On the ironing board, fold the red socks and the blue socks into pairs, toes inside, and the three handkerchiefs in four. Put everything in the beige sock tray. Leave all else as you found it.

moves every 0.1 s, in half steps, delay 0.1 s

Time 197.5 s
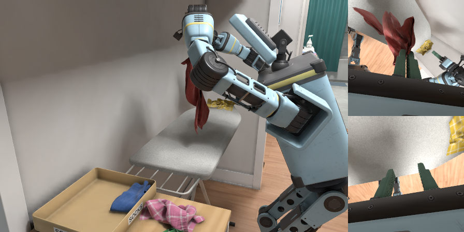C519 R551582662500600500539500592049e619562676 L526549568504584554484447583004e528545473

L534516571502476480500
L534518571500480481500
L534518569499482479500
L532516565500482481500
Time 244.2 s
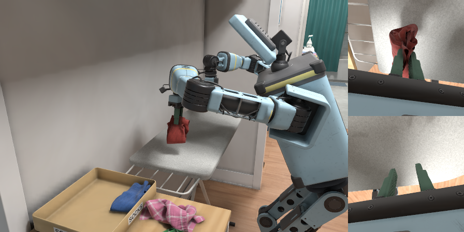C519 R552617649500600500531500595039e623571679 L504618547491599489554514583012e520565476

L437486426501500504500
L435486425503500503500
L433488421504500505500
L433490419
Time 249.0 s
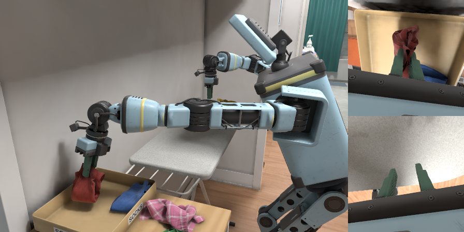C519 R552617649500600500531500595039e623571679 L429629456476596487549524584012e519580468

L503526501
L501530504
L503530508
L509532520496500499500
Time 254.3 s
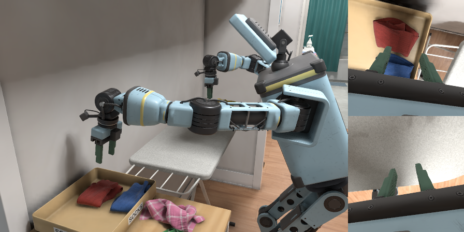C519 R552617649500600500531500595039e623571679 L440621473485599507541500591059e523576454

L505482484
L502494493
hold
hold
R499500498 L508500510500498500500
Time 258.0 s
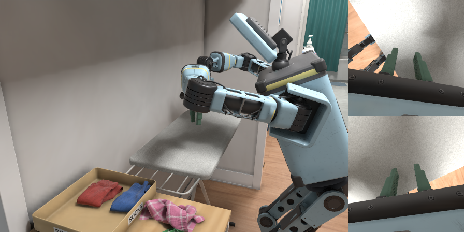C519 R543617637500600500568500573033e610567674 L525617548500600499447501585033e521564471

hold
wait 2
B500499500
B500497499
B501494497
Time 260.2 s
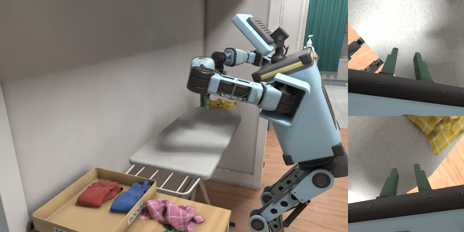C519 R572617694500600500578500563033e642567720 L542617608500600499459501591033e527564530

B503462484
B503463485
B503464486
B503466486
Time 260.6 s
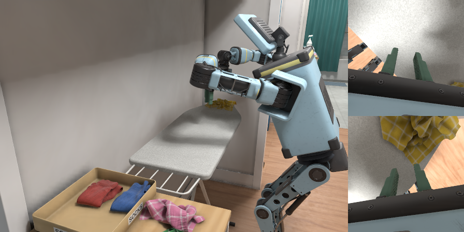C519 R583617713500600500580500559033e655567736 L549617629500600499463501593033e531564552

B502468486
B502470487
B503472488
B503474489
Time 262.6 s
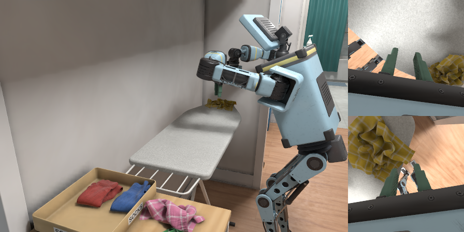C519 R606617744501600500585500553033e681567763 L568618667499600499470501595033e542563594

L548516554503494501500
L554524563503494501500
L558534569503492501500e530508576
L560542571503492501500e535510578
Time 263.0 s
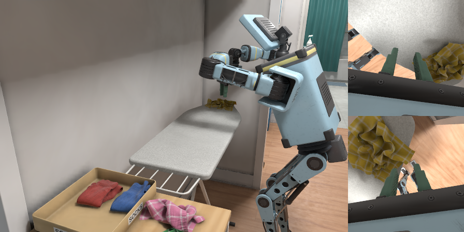C519 R606617744501600500585499553033e681567763 L579622680499600501466499594033e546565607

L556550569503492501500
L548556561503492501500
L540558553503494501500
L531556542
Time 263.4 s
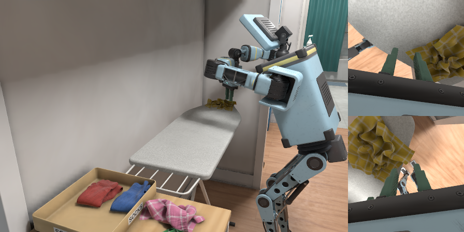C519 R606617744501600500585500553033e681567763 L591634694498600502460497592033e554569624

L523552530502498499500
L517550522
L511542517
L508532512e511510512
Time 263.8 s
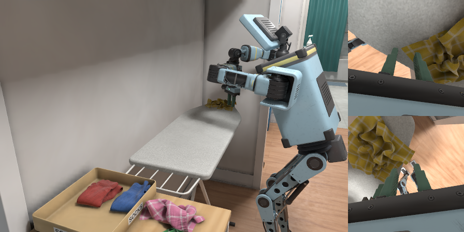C519 R606617744501600500585500553033e681567763 L596645700499600503459497591033e559577632

L504518507e506500506
Le501502502
hold
hold
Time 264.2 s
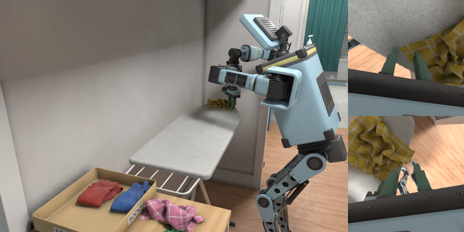C519 R606617744501600500585500553033e681567763 L597648702499600503459497591033e561578634

hold
hold
L498506504500500500497
L495514511
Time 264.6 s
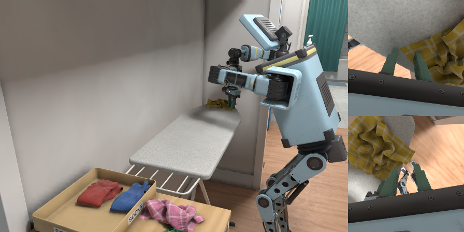C519 R606617744500600500585500553033e681567763 L596648702499600503459497591032e560579634

L495516511
L497510507
L501506502
L502504499
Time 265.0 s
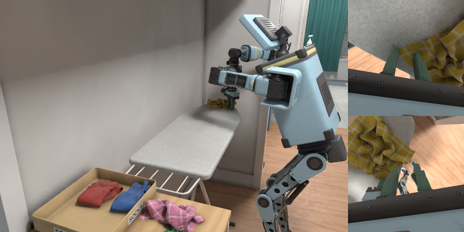C519 R606617744501600500585500553033e681567763 L596651704499600503459497591030e561580635

L500506500
L500506500
L500506500
L500504500
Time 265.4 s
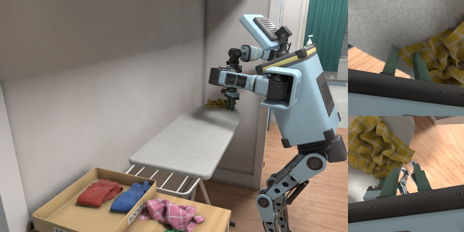C519 R606617744501600500585500553033e681567763 L596652703499600503459497591030e561581635

L500506500
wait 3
L500504500
hold
hold
L500504500500500500495
L499506503
L498506504500500500490
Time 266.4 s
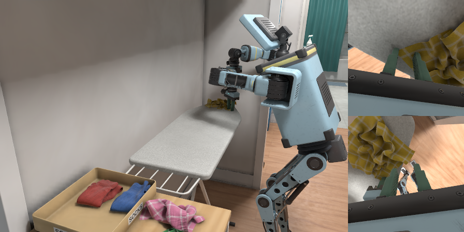C519 R606617744501600500585500553033e681567763 L596652703499600503459497591026e561581635

L497504507
L497504507503500501494
L497504507
L496504505501500502495
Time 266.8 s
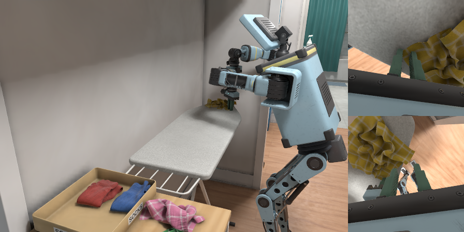C519 R606617744500600500585500553033e681567763 L596652704499600503459497591015e562582635

L496504505
L496504505500500500497
L496504508
L496504508500500500495
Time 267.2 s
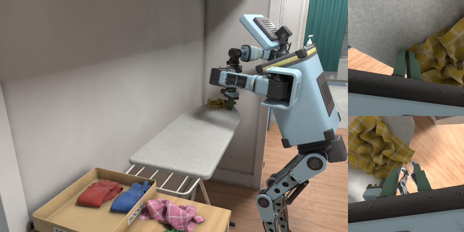C519 R606617744500600500585500553033e681567763 L595652705499600503460497591006e562582636

hold
L498504504
hold
hold
L498506501
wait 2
L498506501502500499510
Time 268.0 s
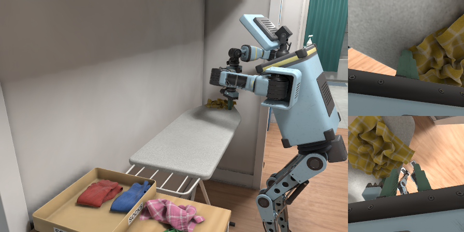C519 R606617744500600500585500553033e681567763 L595652706499600503460497591000e563582636

L499506498502500499509
L501506494500500500512
L503506493
L503506493498498501515
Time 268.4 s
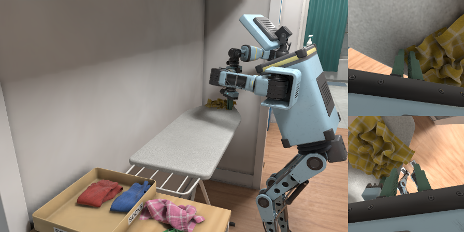C519 R606617744501600500585500553033e681567763 L595652706499600504460496591015e562582636

L503506493
L502506492500500500508
L502506492
L502508492500500500509
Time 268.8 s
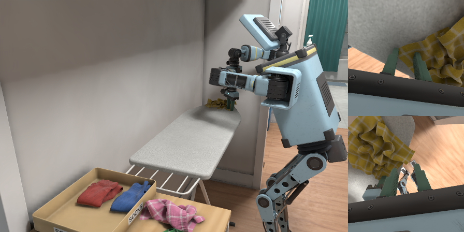C519 R606617744500600500585500553033e681567763 L595652705499600503459496591031e562582636

hold
L501508494497500499500
L501508494496500498500
L501508494496500498500
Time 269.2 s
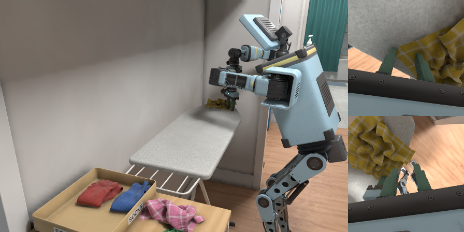C519 R606617744500600500585500553033e681567763 L596652704499600503459497591039e562582635

L501508494494500499500
hold
L501506497497500499500
hold
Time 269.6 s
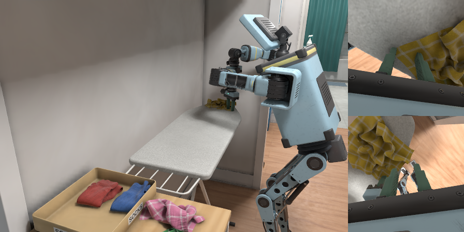C519 R606617744500600500585500553033e681567763 L596652704500600500459500591039e562582636

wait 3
L501508497
L501508497496500498500
L502506496
hold
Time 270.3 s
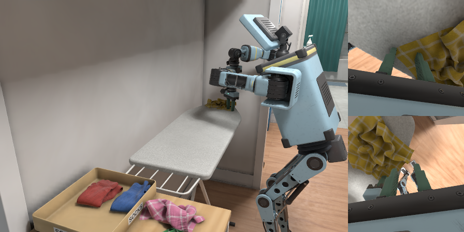C519 R606617744500600500585500553033e681567763 L596652704501600499459502591040e563583636

L501508497
hold
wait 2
L501508497497500499494
L500508500
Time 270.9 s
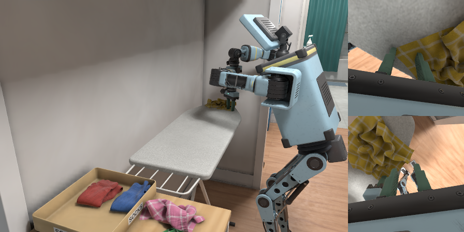C519 R606617744500600500585500553033e681567763 L596652704501600499459501591040e562583636

L498506501497500499493
L498508504
L498508504499500498494
L496508505
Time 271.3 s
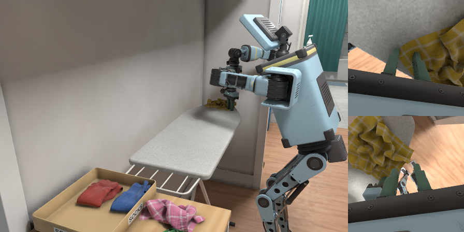C519 R606617744500600500585500553033e681567763 L596652704500600498459502591028e563583637

L498508504497500499494
L496508505
L498508504499500498494
L496508505
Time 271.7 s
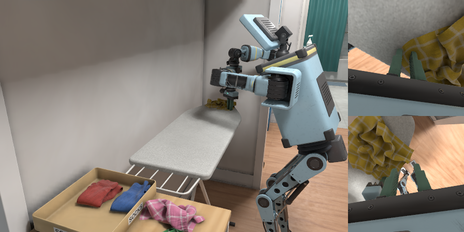C519 R606617744500600500585500553033e681567763 L595652705501600498459502591016e564583637

L498508504500500500497
L497508507
L497508507500500500495
L496508505
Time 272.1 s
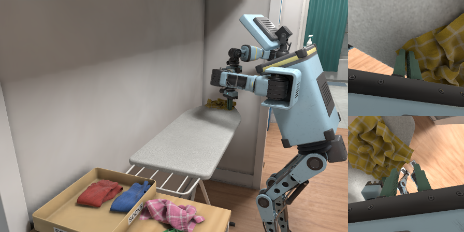C519 R606617744500600500585500553033e681567763 L595652706501600498459502591006e564583638

L498508504
hold
L497506502
hold
hold
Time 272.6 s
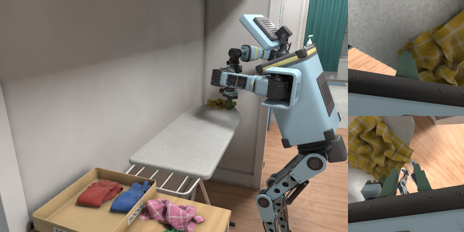C519 R606617744500600500585500553033e681567763 L594652707501600498459502591000e564584638

L499494498
L499484496
L499478496
L501478494501500502500
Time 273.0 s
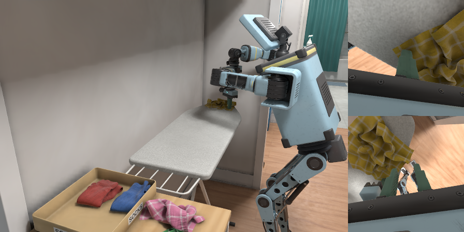C519 R606617744501600500585500553033e681567763 L594650706501600498459502591000e564583638

L501486497
L500496500
hold
hold
L497500507502498499540
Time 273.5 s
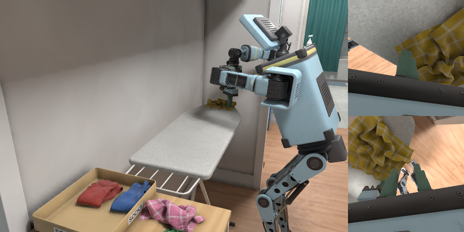C519 R606617744500600500585500553033e681567763 L594648706500600499459501591000e563581637

L494500513502496499540
L494500516502496499540
L496502515500498500540
L497504509500500500533
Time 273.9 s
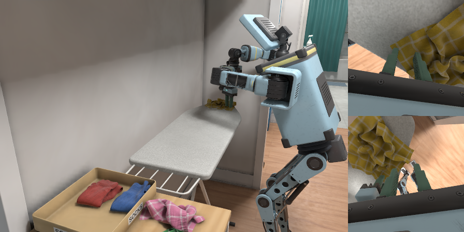C519 R606617744500600500585500553033e681567763 L593648708501600500457501590039e564581638

L499508503
L498512501
L498514501
L500510500
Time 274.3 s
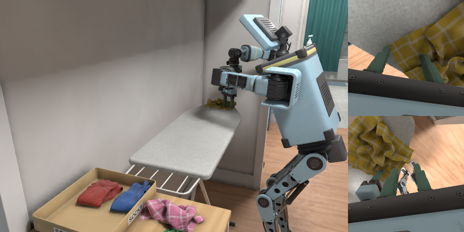C519 R606617744500600500585500553033e681567763 L593650709501600499457501590065e565583639

hold
hold
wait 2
L500504500
L500508500
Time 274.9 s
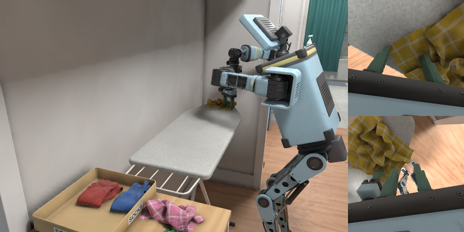C519 R606617744500600500585500553033e681567763 L593651709501600500457501590065e565583639

L500508500
L500506500
L500506500
L500508500
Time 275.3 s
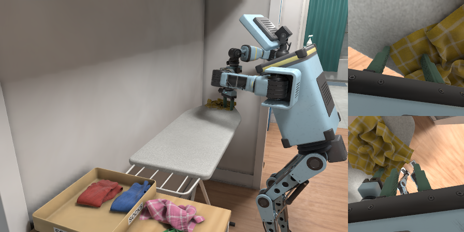C519 R606617744500600500585500553033e681567763 L593652709501600499457501590065e565584639

L500508500
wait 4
L500506500
hold
hold
L501506502500500500493
L498506504
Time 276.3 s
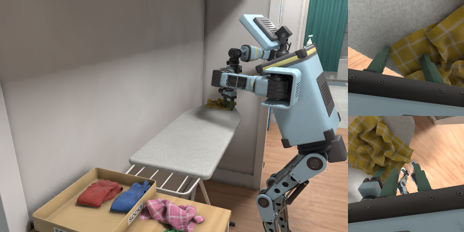C519 R606617744501600500585500553033e681567763 L593652709501600499457501590065e565585639

L497508507500500500490
L497506509500500500490
L495506511500500500490
L496506508500500500490
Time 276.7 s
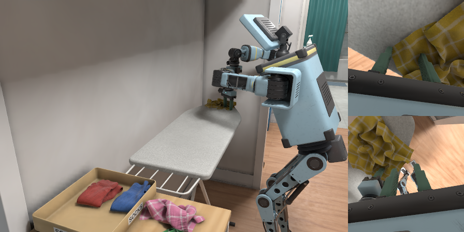C519 R606617744500600500585500553033e681567763 L593652710501600499457501590054e566585639

L496508508502500499490
L496506508502500499490
L494506509500500500490
L496508508500500500493
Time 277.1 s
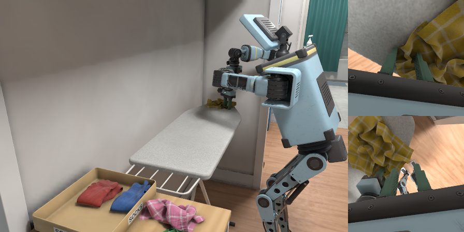C519 R606617744500600500585500553033e681567763 L592652712501600499457501590034e567585640

L496508508500500500490
L496506508
L494508509500500500490
L494508509
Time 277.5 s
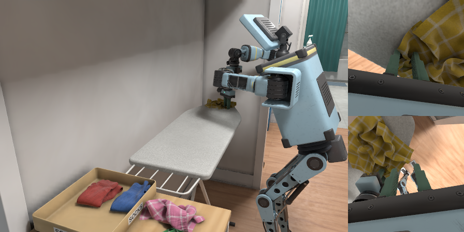C519 R606617744500600500585500553033e681567763 L591652713501600499457501590018e568585641

L496508508500500500494
L494508509
L494506509503500501495
L496508508501500502495
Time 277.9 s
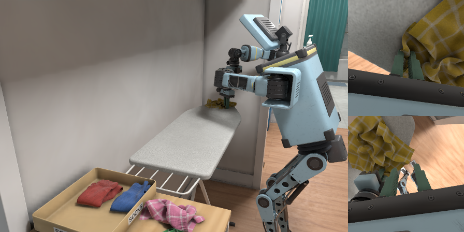C519 R606617744500600500585500553033e681567763 L591652715501600499457501590010e569586642

L496508508500500500495
L496508505500500500495
L498508504500500500495
hold
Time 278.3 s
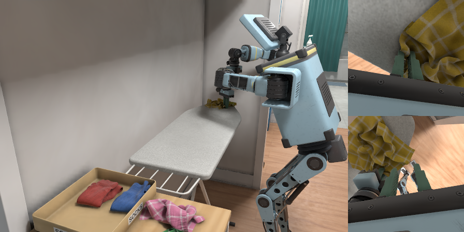C519 R606617744500600500585500553033e681567763 L590652716501600499457501590009e570586643

hold
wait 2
L499496498
L497490495503502501500
L494486492
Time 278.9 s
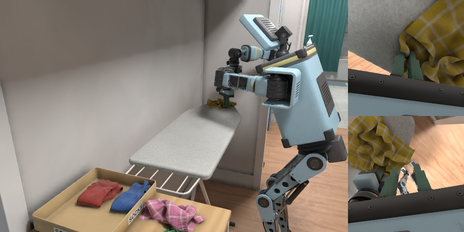C519 R606617744501600500585500553033e681567763 L590652716501600499458501591009e570586643

L497482488501502502500
L496480483
L493484478500502500500
L488490472
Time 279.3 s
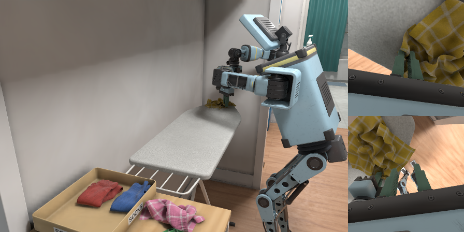C519 R606617744500600500585500553033e681567763 L589648712500600500459499591009e566583640

L485494464
L484494455
L482496447e461488456
L479496440e458486449
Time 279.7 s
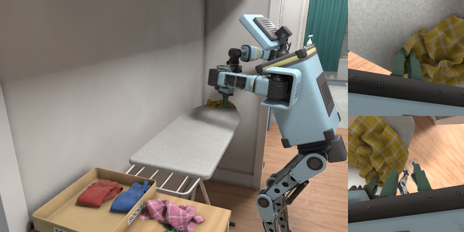C519 R606617744500600500585500553033e681567763 L586647705500600501460499591009e560582633

L479498437e460492447
L480500438e463494445
L479502440e467494447
L481500443
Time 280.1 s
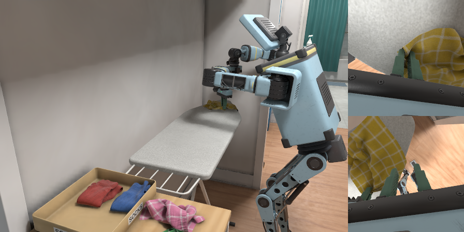C519 R606617744500600500585500553033e681567763 L581646690500600501460499591009e551580621

L483502446
L485500452500500500500
L485502457
L486502461
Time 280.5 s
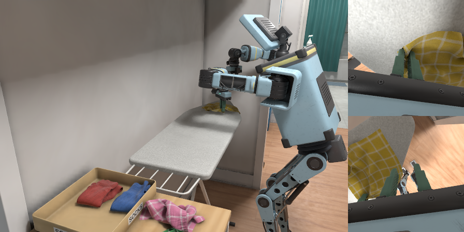C519 R606617744500600500585500553033e681567763 L578646679500600501459499591009e545579611

L489504466
L491504472
L492502477
L494502480
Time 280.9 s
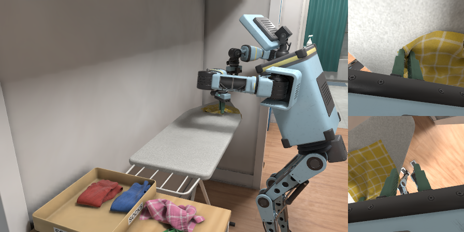C519 R606617744500600500585500553033e681567763 L575647672500600501459499591009e542579603

L494502484
L497500492
hold
L500500500
